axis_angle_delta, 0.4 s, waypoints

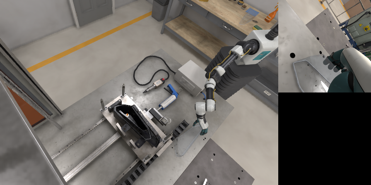R 514 -610 54, 15 -21 -97, 80 60 -1, 65, tips 16 12 124, 20 94 127, 4 90 125, -12 90 122, -28 90 109. Base. Camera 755 -1271 1182, -48 19 -86, 18 98 11

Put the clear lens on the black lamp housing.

position: -4.4 7.5 0.0; rotation: 0.87 -0.46 0.17 0.2; gripper: 5.1; thumb: -0.2 1.9 -0.2; index: 0.0 -0.2 0.0; middle: 0.1 -1.2 -0.1; ring: 0.0 -0.3 0.0; little: 0.0 0.1 0.0
base: 0.0 0.0 0.0
